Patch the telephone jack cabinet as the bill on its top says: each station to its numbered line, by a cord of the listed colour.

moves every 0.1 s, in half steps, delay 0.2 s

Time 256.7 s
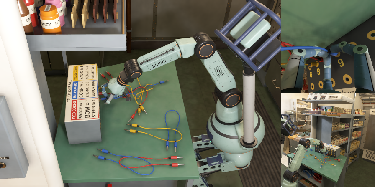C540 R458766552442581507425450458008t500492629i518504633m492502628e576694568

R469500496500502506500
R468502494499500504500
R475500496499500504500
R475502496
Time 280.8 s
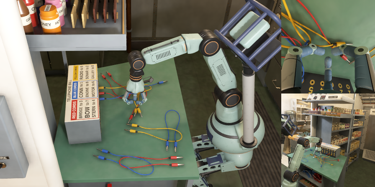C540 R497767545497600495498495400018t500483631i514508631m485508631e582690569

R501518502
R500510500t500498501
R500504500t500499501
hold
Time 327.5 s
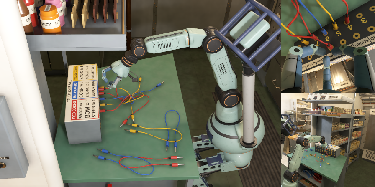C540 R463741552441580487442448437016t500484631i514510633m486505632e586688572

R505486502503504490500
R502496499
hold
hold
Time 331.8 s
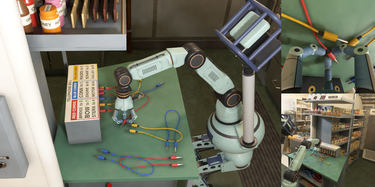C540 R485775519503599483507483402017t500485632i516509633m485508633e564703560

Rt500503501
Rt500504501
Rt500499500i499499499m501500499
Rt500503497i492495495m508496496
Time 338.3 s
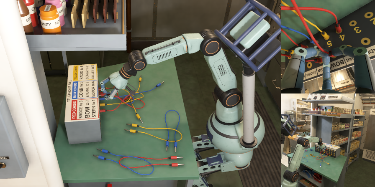C540 R459751540436576489444444439006t500493631i513510632m492499631e583690569

R478498497499500504500
hold
Ri482488486
hold
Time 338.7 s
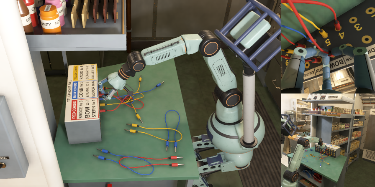C540 R457750540434574489445442440006t500492631i513509632m492498631e581691569

hold
R494500500t500507496i490494494m509498494
R500500500t500501500i499500500m501500500
R503500501t500498500i502501500m498501500
R503500501t500496500i504501500m497502500
R509502501t500495499i504501499m497502499
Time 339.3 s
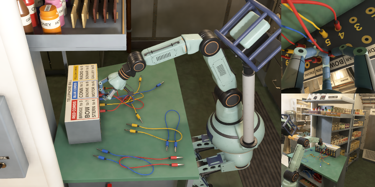C540 R457750540433574489445442440007t500491632i513510633m491498631e582690569

R515500501
R520494501499500498500t500497500i501500500m496504500
R520488501501500496500t500498501i497498500m497506501
R522470503502502489500t500498501i497497500
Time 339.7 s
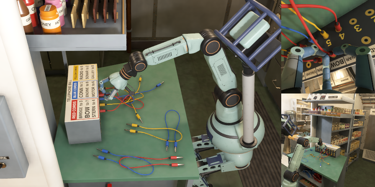C540 R459750540434574489445442440015t500486631i517511632m488500631e584689569

R525454504501502480500t500498501m499504501
R522446503502502476500m500503501
R516446503504502475500
R511456502503502480500
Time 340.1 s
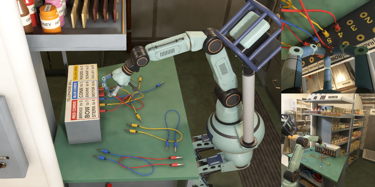C540 R464744541440579490440447440018t500484632i515509632m485506632e586688570

R509472501501502485500
R504484501
R500496500501500497500
R500500500
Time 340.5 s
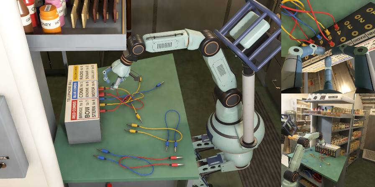C540 R468735541452588492432458440018t500483633i515509632m485508632e581691568

hold
R501500497t500495500i504502500m495503500
R509508488501502497500
R517518477502506493500
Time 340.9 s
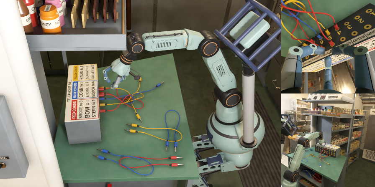C540 R468734541453588493431459440018t500483633i515509632m485508632e580691568

R532532454500512489500
R545546437501518485500
R553552428501520480500
R554556425501520478500
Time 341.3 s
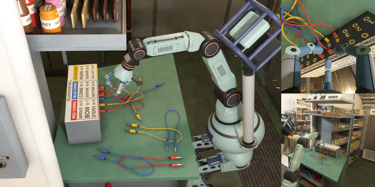C540 R473740534458591497425464444028t500478633i519511632m481511632e581691567

R555556423499520479500
R557556422497520480500
R554554425497518480500
R550550431497518480500
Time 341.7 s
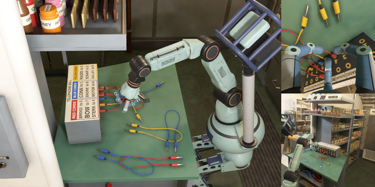C540 R486752518472596502413476457028t500478633i519511632m481511632e579693561

R537538448496514484500
R523522468497508491500
R512512485
hold
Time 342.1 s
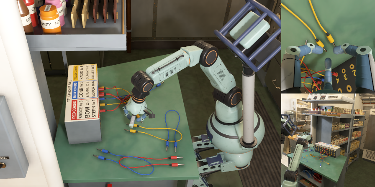C540 R496762505485599503406487468028t500478633i519511632m481511632e576696554

R500500500500500500500
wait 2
R500510500
R499524498
R501538497
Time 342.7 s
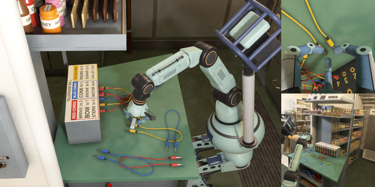C540 R497763504486599503406488469028t500478633i519511632m481511632e576696553

R501548497500498500500
R502544499
R500534500
R500520500
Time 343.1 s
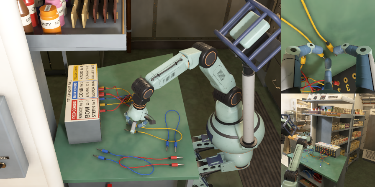C540 R497770503486599503406488469028t500478633i519511632m481511632e575697553

R500510500
R500504500
hold
hold
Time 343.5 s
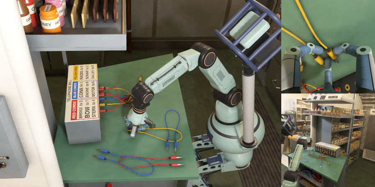C540 R497775503486599503406488468028t500478632i519511632m481511632e575697553

Rt500505500i496498500m504498500
R500504500
Rm504498500
Rt500503501i496498500m504498500
